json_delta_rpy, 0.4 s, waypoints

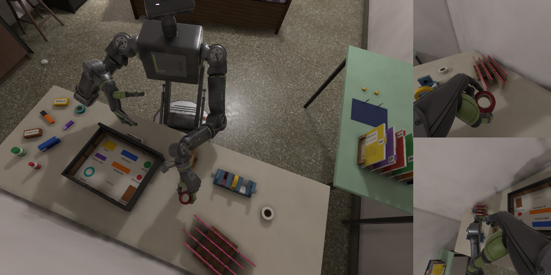R 413 -60 353, 8 99 -15, 91 -13 -38, 96, tips 15 -12 123, 21 106 124, 4 106 125, -13 107 122, -28 104 102. L 684 157 96, 51 -18 -84, -50 -85 -13, 34, tips 15 -13 124, 15 -80 125, 6 -44 65, -10 -41 57, -21 -40 52. Base. Camera 810 214 1024, -42 1 -91, -10 99 5

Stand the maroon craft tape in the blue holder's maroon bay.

{"right": {"position": {"x": 0.1, "y": 0.2, "z": 0.1}, "rotation": {"roll": -0.1, "pitch": 0.0, "yaw": 0.0}}, "left": {"position": {"x": -18.0, "y": 25.6, "z": 9.0}, "rotation": {"roll": 15.1, "pitch": 5.2, "yaw": -8.1}, "grip": 0.20, "thumb": {"thumb_x": 1.3, "thumb_y": -18.7, "thumb_z": -3.1}, "index": {"index_x": 1.6, "index_y": 18.5, "index_z": -3.0}, "middle": {"middle_x": 0.0, "middle_y": -1.0, "middle_z": -2.4}, "ring": {"ring_x": -0.5, "ring_y": -0.6, "ring_z": -0.8}, "little": {"little_x": 0.2, "little_y": -0.4, "little_z": -1.1}}, "base": {"forward": 0.0, "left": 0.1, "turn_left": 0.0}}
